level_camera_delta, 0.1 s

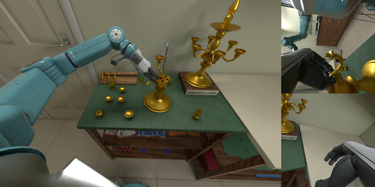R 452 195 101, -9 99 10, 76 0 65, 52, tips 15 13 124, 24 80 125, 6 80 125. L 60 293 382, 62 77 17, -43 15 89, 2, tips 15 -38 124, 24 -54 126, 5 -55 126. Base. Camera 490, 0 72 69, 100 0 0

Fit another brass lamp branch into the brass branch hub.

R500500500500500500499t500500500i500500500m500500500 L497500508500518501498t501487496i499505498m500509496 B500500500
